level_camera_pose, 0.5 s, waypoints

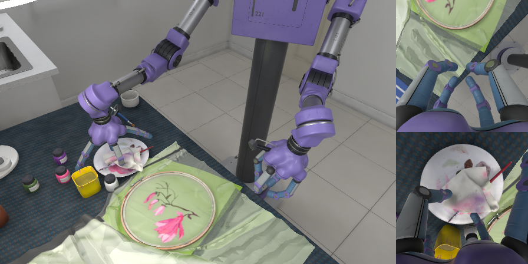R -311 797 775, 8 100 4, 53 -1 -85, 72, tips 0 -46 179, 146 0 157, 0 46 179, -146 0 157. L 217 700 550, -29 96 4, -58 -21 79, 35, tips 0 27 179, 27 0 179, 0 -27 179, -26 0 179. Camera 844, 1 66 75, 100 -1 0
R422699444508600504553499415072t500500500i500500500m500500500r500500500 L554675387471596504442479579035t500500500i500500500m500500500r500500500

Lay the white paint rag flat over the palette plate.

R422705444508600504553499415077t500497500m500503500 Lt500499500
